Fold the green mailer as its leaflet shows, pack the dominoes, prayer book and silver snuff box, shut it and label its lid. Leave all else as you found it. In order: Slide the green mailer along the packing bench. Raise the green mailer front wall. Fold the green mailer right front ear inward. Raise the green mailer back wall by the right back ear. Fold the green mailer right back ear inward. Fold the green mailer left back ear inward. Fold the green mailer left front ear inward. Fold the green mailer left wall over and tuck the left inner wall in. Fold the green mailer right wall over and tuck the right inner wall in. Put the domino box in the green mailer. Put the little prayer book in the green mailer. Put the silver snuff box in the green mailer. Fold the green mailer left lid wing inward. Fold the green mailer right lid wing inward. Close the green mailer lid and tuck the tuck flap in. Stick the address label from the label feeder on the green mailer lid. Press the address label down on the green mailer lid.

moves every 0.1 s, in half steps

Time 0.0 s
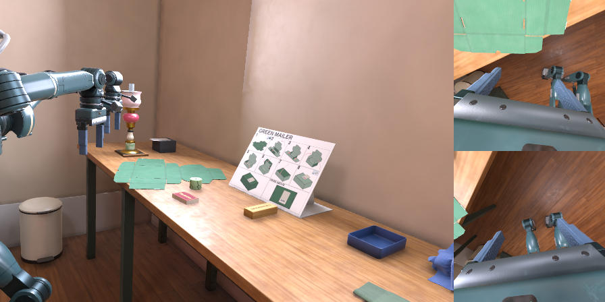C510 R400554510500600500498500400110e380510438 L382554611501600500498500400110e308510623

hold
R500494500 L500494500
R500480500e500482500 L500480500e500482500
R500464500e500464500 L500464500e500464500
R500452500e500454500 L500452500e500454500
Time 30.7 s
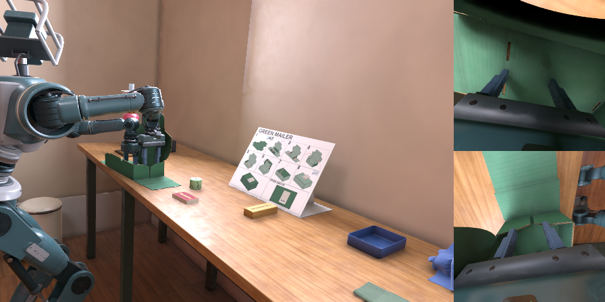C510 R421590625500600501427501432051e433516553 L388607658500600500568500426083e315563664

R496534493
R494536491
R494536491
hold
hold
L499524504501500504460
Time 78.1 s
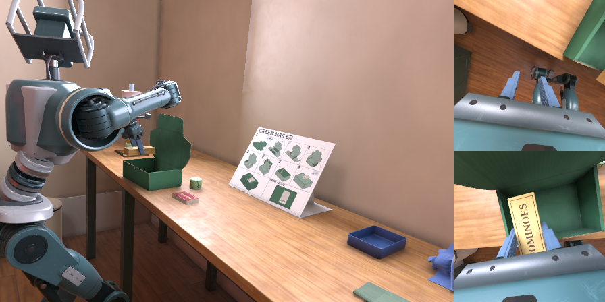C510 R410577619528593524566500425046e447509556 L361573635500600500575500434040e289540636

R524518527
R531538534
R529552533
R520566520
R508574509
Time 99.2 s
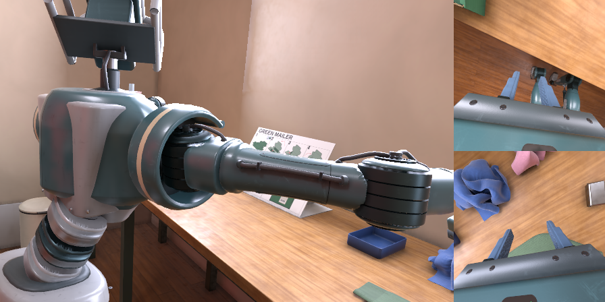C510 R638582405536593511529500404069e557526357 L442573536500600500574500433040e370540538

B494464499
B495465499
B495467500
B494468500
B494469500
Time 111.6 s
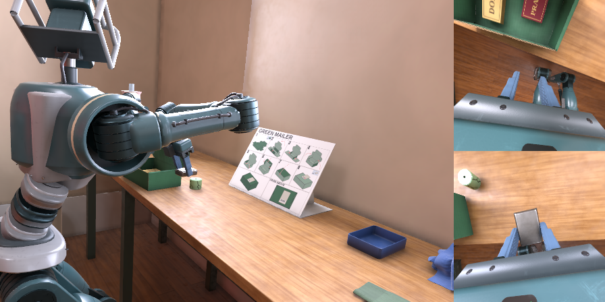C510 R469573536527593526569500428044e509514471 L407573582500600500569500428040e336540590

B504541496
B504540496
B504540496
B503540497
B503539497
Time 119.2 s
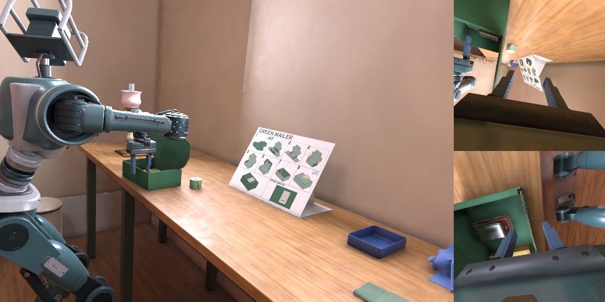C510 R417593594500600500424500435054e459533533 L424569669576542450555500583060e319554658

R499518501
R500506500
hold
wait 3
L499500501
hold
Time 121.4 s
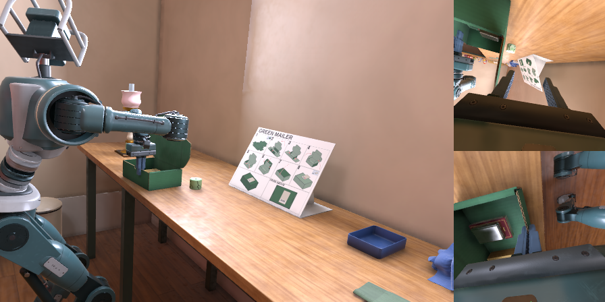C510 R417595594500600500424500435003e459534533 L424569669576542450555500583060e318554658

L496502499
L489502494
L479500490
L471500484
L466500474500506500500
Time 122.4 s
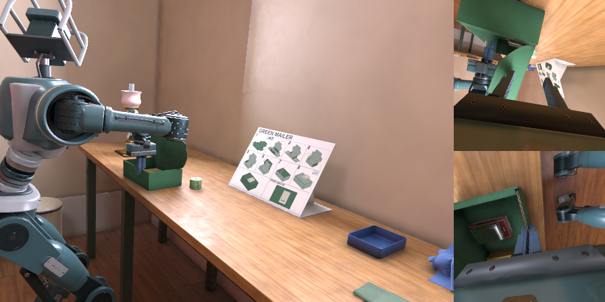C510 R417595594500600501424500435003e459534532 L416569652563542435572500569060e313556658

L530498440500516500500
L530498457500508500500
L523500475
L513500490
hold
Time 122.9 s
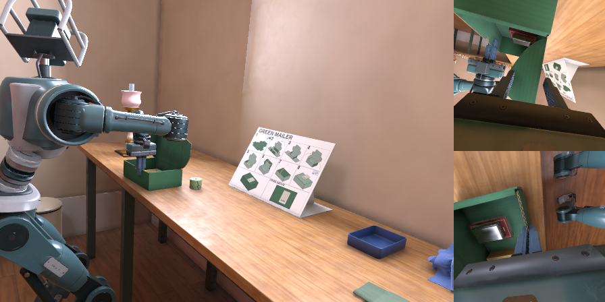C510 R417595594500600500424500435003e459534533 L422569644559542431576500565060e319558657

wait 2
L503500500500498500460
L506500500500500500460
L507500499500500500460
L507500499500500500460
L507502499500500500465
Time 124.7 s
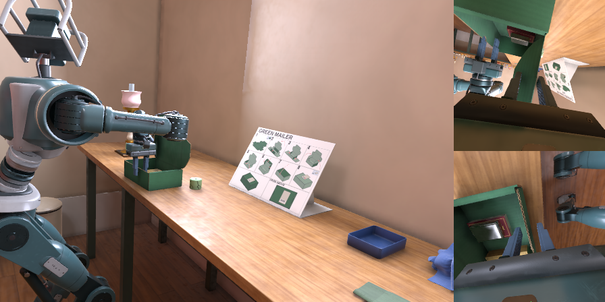C510 R417595594500600500424500435036e459534533 L423569644559542431576500565037e321558657

L501500499
hold
hold
hold
hold
R501490501 L491498508
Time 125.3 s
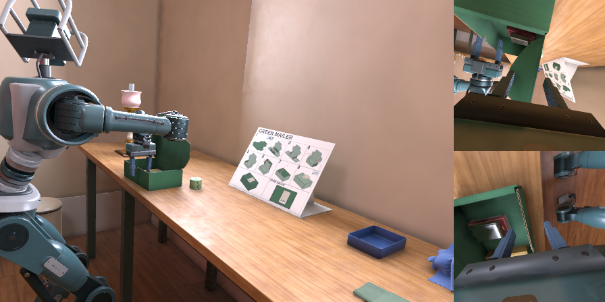C510 R417595594500600500424500435060e459534533 L424569644559542431576500565060e321558657

R501470501 L477492522
R507446499501500501500 L456482543
R516432493507502504500 L437474559
R534434486517504512500 L422476554501498501500
R558450480529508519500 L412484530506500506500
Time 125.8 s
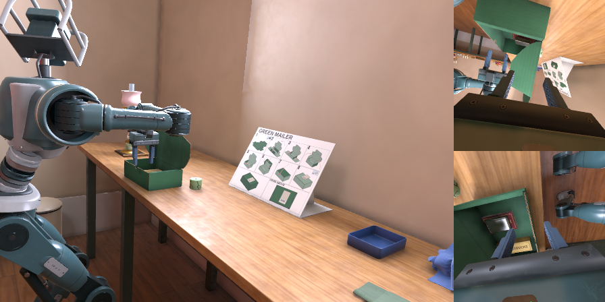C510 R421581593496600506423501436060e463529526 L410564655559543432575500566060e312554658

R575466474538510525500 L410496496511500511500
R582472470542512529500 L407506470515500513500
R585472470543512527500 L423522447517500514500
R585470470543512527500 L454540427518502516500
R589472474542510529500 L480556413517502517500
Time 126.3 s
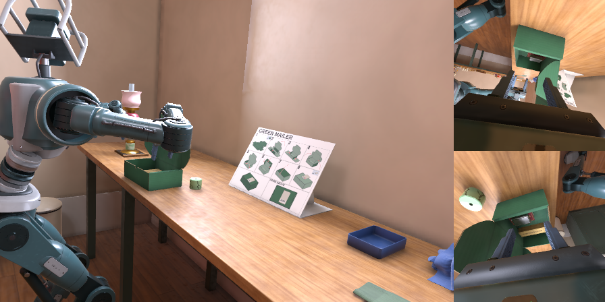C510 R440574586478589540417504444060e466535488 L391567648555557438575500566060e291548656

R592474480542510529500 L493560409518500516500
R592476488543510527500 L498558415515500513500
R596478496543512527500 L502552428513500510500
R598484506542512526500 L512550441508502509500e520516506
R590488518536510523500e498532510 L520548455
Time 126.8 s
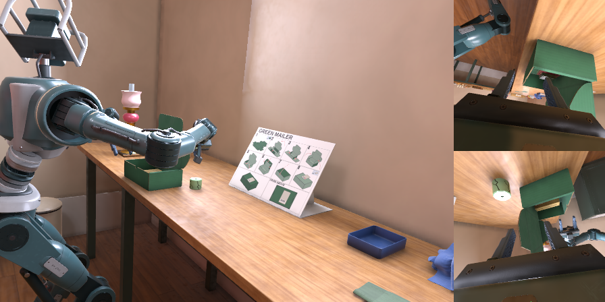C510 R467566583463555575411502455060e461542472 L391583625546572447575500566060e291549656

R576494541528506517500 L526546464
R560502564 L527544468
R532514578 L524538473
R505514582 L519530479
R486510569 L511518486
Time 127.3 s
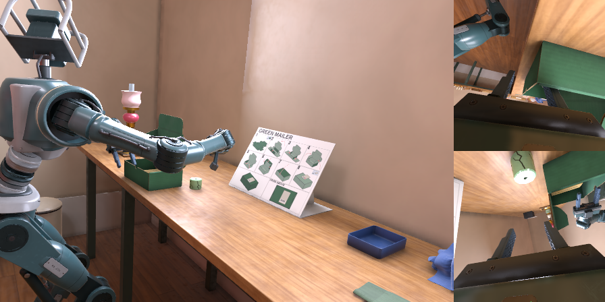C510 R480568599461542582409500458060e464548489 L397593617545572447576500565060e298556656

R480506553 L504508493
R484504532
R490502515
R497500503
hold
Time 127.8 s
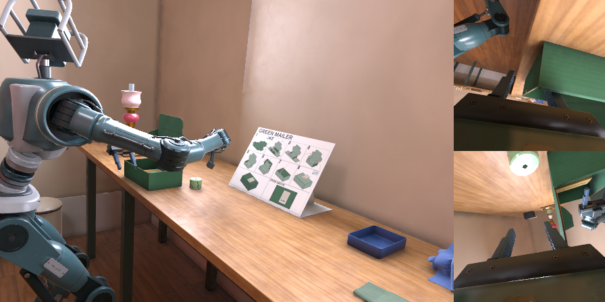C510 R477569607462542582409500458060e464549495 L398595616545572447576500565060e299557656

hold
L500500500500500500460
L500500500500500500460
L500500500500500500460
L500500500500500500460
L500500500500500500462
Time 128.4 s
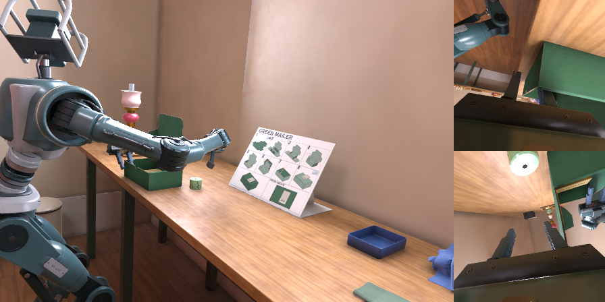C510 R477568607462542582409500458060e464549494 L398595616545572447576500565029e299557656

hold
hold
hold
hold
hold
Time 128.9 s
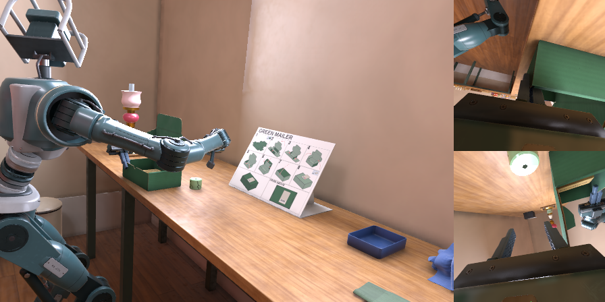C510 R477569607462542582409500458060e464549494 L398594616546572447576500565003e299557656

R499500496
R494500489500502500500
R490498479
R483498471500502500500
R472500471500496500500
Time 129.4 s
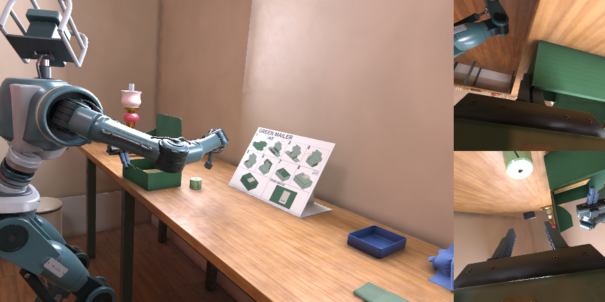C510 R475568603463542583409500459060e464549489 L398594616546572448576500565003e299557656

R456500478500484500500
R442500492500474500500
R431500509501470501500
R426500524500472503500 L501502499500500500500
R430502537499478501500e505500545 L503502497
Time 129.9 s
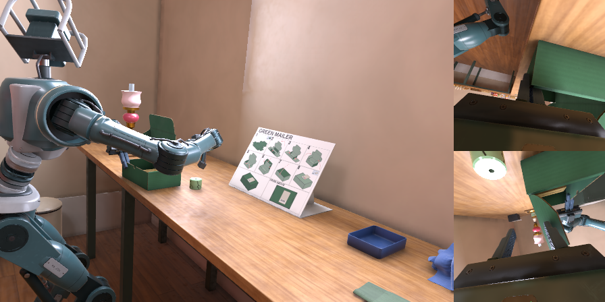C510 R461568602447542574419500442059e464551491 L397594616546572448575500566003e298557656

R444500540500486500500
R463500536
R480500528500498500500
R493500515
hold
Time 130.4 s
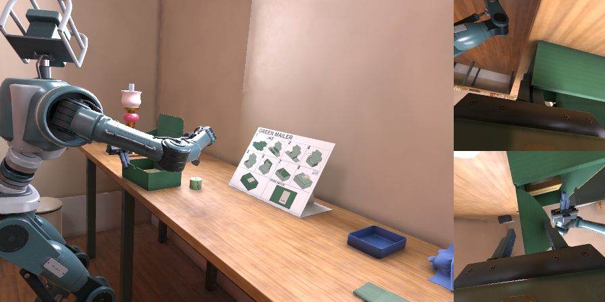C510 R452568609442542570423500436060e464550498 L398594616545573448575500566003e299557656

hold
R501500504500500500460
R503500506500500500460
R501500507500502500460
R501500507500502500460
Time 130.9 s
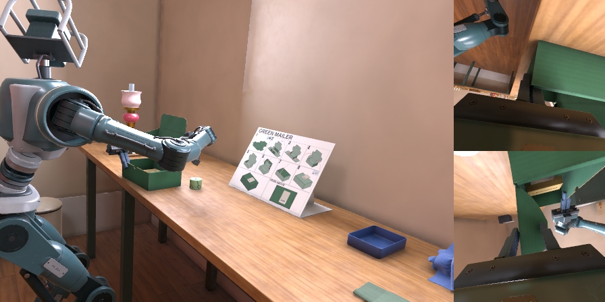C510 R453568610442542570423500436038e464550499 L398594616546572448575500566003e299557656

R500500508
hold
R499502504
R500502503
hold
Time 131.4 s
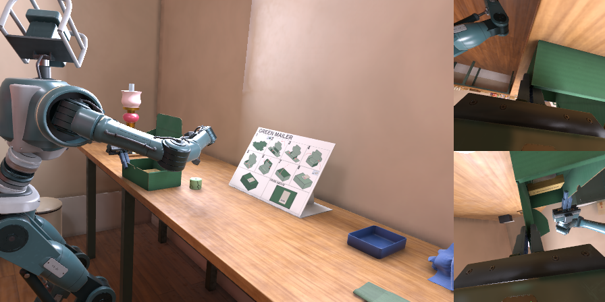C510 R453568611442542570423500436007e464550500 L398594616546572448575500566003e299557656

hold
R501500501500500500540
R501500501500500500540
R500500500500502500540
R499500501500502500540
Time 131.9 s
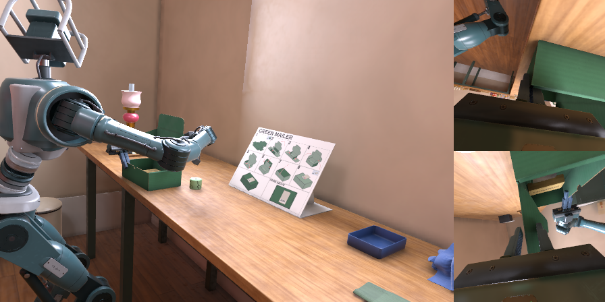C510 R453568611443542570423500437033e464550500 L398594616546572448575500566003e298557656

R499502501
hold
hold
hold
R503498497
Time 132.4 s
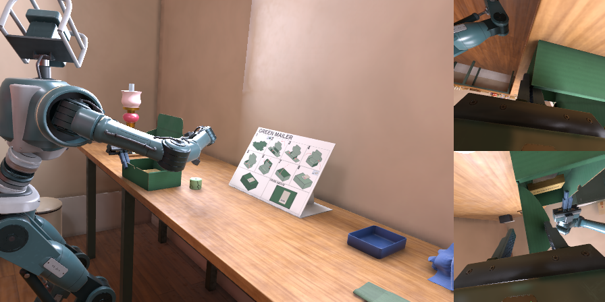C510 R453568611443542570423500437060e464551500 L398594616546572448575500566003e298557656

R512494483
R523488466
R538482444
R545474431499500499500
R539462440494500494500
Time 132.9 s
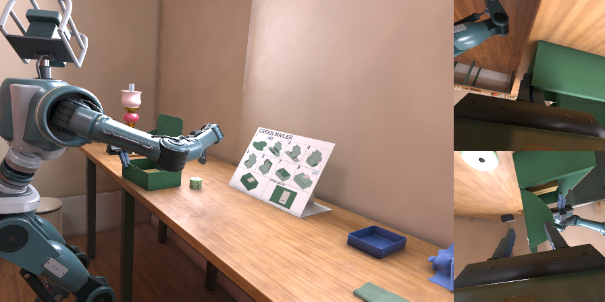C510 R461564598443543570422500437060e464548492 L398594616546572448575500566003e298557656

R526450461487500487500
R510436490476502476500
R497428514468504467500
R490420527465504461500
R490420527464504460500
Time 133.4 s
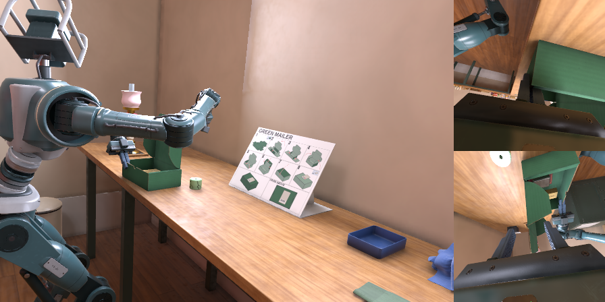C510 R462545599460572557422506438060e467532496 L398594616546572448575500566003e299557656

R488422528465504461500
R484426532465506461500
R473446541464506460500e469402594
R463466553464504460500
R454486562465504461500
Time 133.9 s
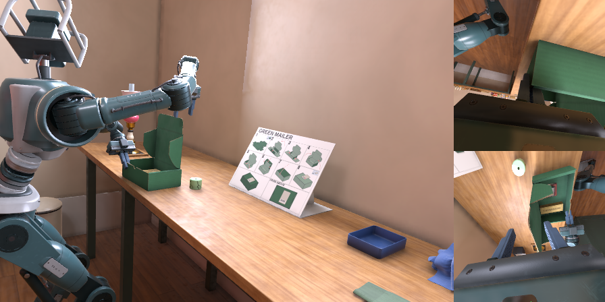C510 R456531608489594533422513439060e461507520 L398594616546572448575500566003e299557656

R450496566467504463500
R457498553472504469500
R468498539479502479500
R486498520489500489500
R496500507
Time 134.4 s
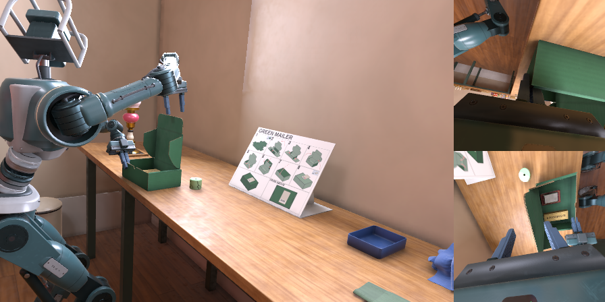C510 R446530620513599511424517437060e446498543 L398594616545572448575500566003e299557656

R500500500
hold
R499504501501500501460
R499518501500498503460
R496534501497498503460
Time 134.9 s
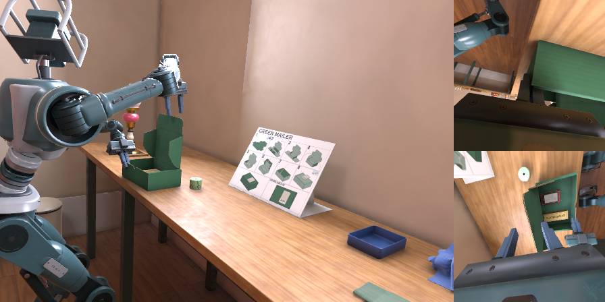C510 R446532620512599511425516437044e446498543 L398594616546572448575500566003e299557656

R496546501496498504460
R496552501494498506500
R497550500496498507500
R497546500496500507500
R500536500496500504500
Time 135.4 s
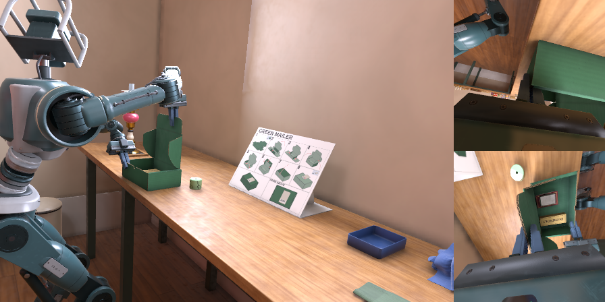C510 R445545620507600507424510435008e449505544 L398594616546572448575500566003e299557656

R500526500
R500514500503500497500
R500506500510500490500
R499502499517500480500
R497502497522500473497
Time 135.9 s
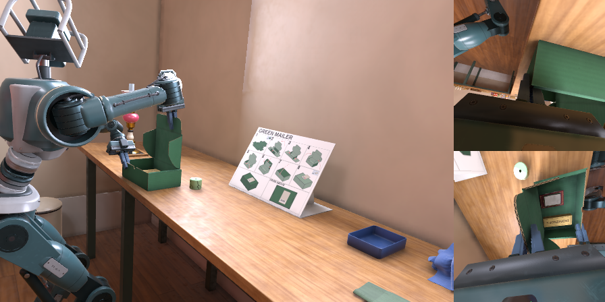C510 R445547620517598514426522436009e451505541 L398594616546572448575500566003e299557656

R496502496523500472500
R497502497523500472500
R499504499524500471507
R499504499526500469500
R499506499524500471500
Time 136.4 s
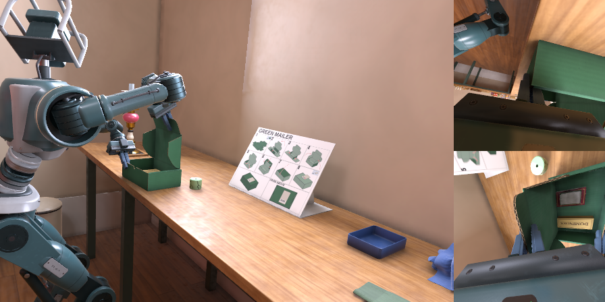C510 R444547619540585535436553445010e454502533 L398594616546572448575500566003e299557656

R499506499524500471500
R500506500524500471500
R500508500524500471500
R500508500524500471500
R500508500524500471500
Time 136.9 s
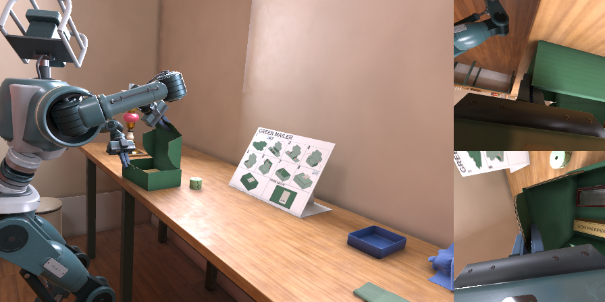C510 R443548618559562551453578459009e455501531 L398594616546572448575500566003e299557656

R500508500524500471500
R500508500524500471500e493502515
R500508500524500471500
R500508500523500472500
R500508500523500472500
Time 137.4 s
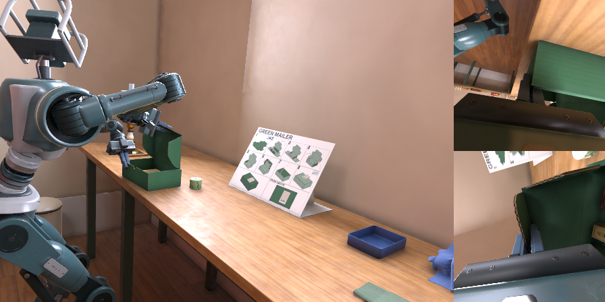C510 R442549618571533562475595479008e453503535 L398594616546572448575500566003e299557656

R500508500524500473500e481502532
R500506500520502478500e477494534
R503504500514502483500
R503504500507502490500e488500517
hold
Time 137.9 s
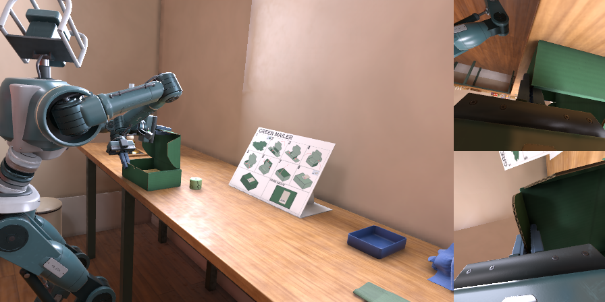C510 R442550618575513565490599491008e449503542 L398594616546572448575500566003e299557656

R504500501
hold
R500500500500500500500
hold
hold
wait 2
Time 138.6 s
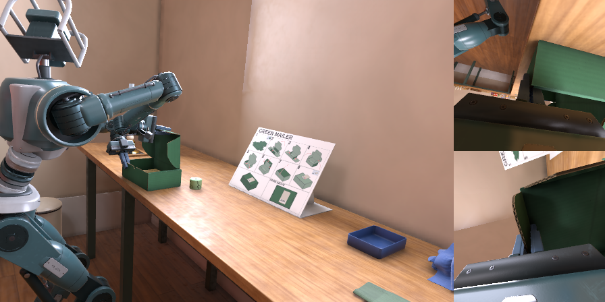C510 R442550618575514565489599491008e449502542 L398594616546572448575500566003e299557656

R504502501500502500540 L500500500500500500525
R504502501500502500540
R503500503500500500540
R501500501501500499540
R501500501501500499537
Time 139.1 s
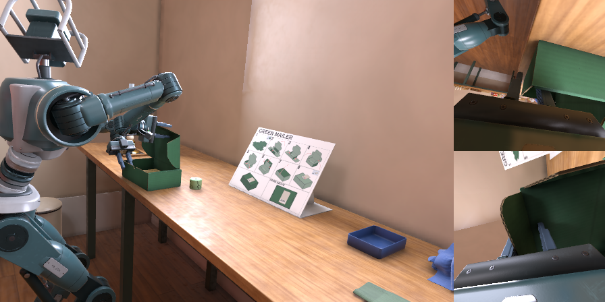C510 R442550618575513565489599492040e449503542 L398594616546572448575500566028e298557656

hold
hold
hold
hold
R501498499494502506500 L494488508
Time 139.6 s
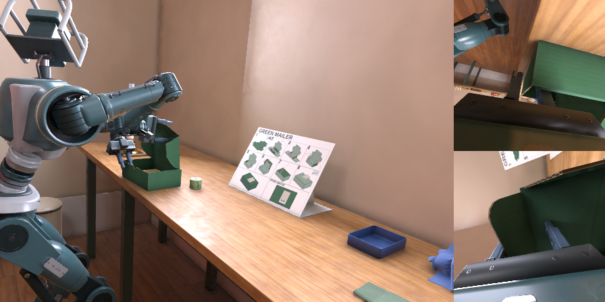C510 R442550618575514565489599491064e449503542 L398594616546572447575500566028e299557656

R501496499486502514500 L484472521
R501492499477500525500 L473452538
R499490499468500536500 L465438553
R496482496464500541500 L476446573499500499500
R492474491463500542500 L493468593497500497500
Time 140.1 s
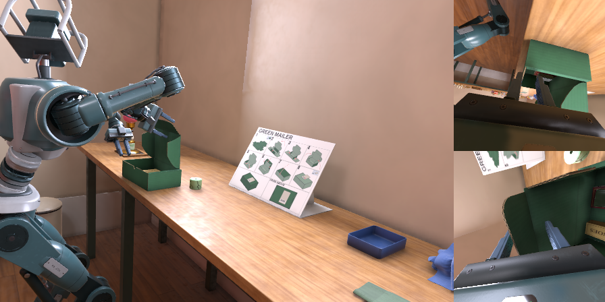C510 R442548617568545558466589470064e452498534 L391582627546572448575500566028e291549656

R487462487464500541500 L517490598494500497500
R480452483466500539500 L538500594
R479448493470500535500 L560512581497502497500
R483448511474500531500 L577518573
R492460541476500529500 L583524565499500499500
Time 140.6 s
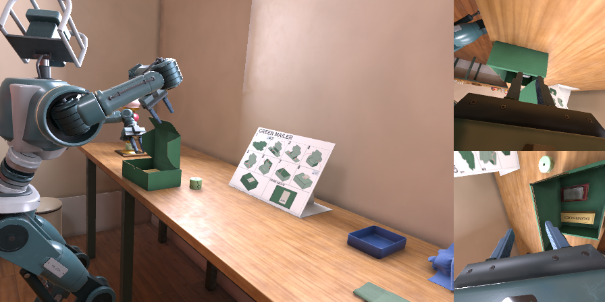C510 R437534617544581538439558447064e451492530 L404583652547568444576500565028e305554658

R503472569474500528500 L584522561499498499500
R507486579476500527500 L581526546497498497500
R503494575480500522500 L580534522494500494500
R498504564487500515500 L572540491492500491500
R489516555 L561546463490498490500e543526481
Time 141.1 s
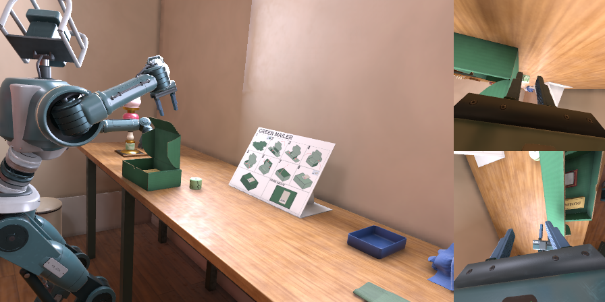C510 R437532636526594522429534438064e438495550 L424591658551562440576501565028e330558656

R485522542499502501500 L549546450492498491500
R487520530 L533540451
R493512518501500499500 L517528463
L505512479
L497504491
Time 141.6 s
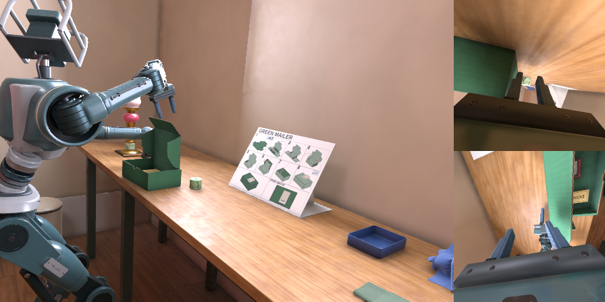C510 R435535641526594522429534438064e432498557 L430599649553559439576500565028e333564652

R500500500
hold
hold
R490504493
R480508486
R471514476
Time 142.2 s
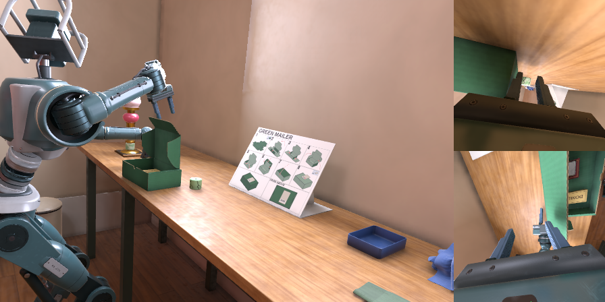C510 R433536640527594522429535439064e433498555 L430599649553559439576500566028e332564653

R462522470
R461532468
R465542473
R473550478 L500500500
R476556481
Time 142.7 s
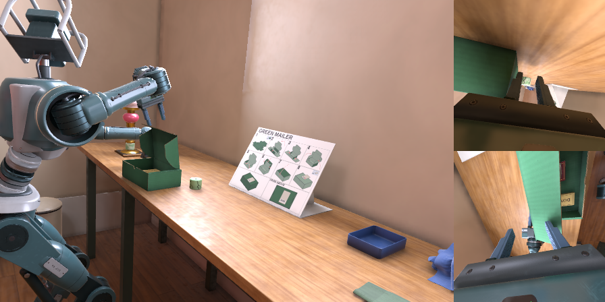C510 R423545632527594522429535439063e439499552 L430599649553559439576500566028e332564653

R479556481
R478558483
R476556481
R473556478
R472554477
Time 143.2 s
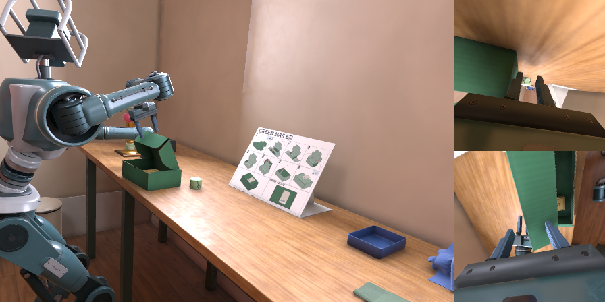C510 R418557627526594522429534439063e442503551 L430599649553559439576500566028e332564653

R473554478
R475554480e503512503
R476556481e501512504
R482552484
R487550490
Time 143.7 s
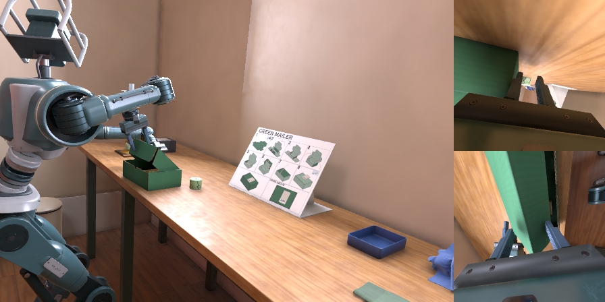C510 R410572621526594522429534438064e442507552 L430599649553559439576500566028e332564653

R492548491
R494544494
R496538496
R499530499
hold
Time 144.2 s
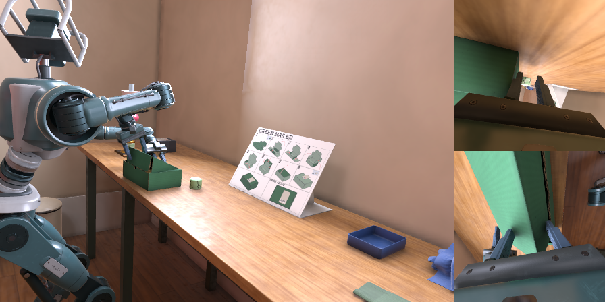C510 R408581619527594522429535439065e442511553 L430599649553559439576500565027e332564653

R501508501
hold
hold
R499504499494500506535
R494506497491500511500
